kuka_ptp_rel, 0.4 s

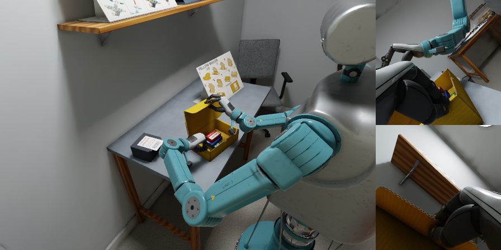R joints 34 19 -61 96 -89 -49 114, 564 -20 222, 95 26 -19, 19 0 98, 0, tips 15 40 123, 21 51 126, 6 52 124. L joints 34 35 -32 85 107 -70 -78, 451 123 85, 1 -51 -86, 0 86 -51, 0, tips 14 -38 123, 22 -47 124, 4 -48 125. Torso joints 337. Base. Camera -21 625 734, 61 -53 -60, -68 -73 -5

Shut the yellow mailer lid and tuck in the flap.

R: PTP_REL {A1 -0.81, A2 0.22, A3 -0.31, A4 0.54, A5 -0.66, A6 -0.53, A7 0.06}
R: GRIP(0.3)
R: SET_thumb({thumb_x -1.4, thumb_y -14.4, thumb_z 10.1})
R: SET_index({index_x 0.9, index_y 11.5, index_z 8.6})
R: SET_middle({middle_x 0.2, middle_y 4.2, middle_z 2.8})
L: PTP_REL {A1 -0.02, A2 0.02, A3 0.00, A4 0.08, A5 -0.01, A6 0.03, A7 0.05}
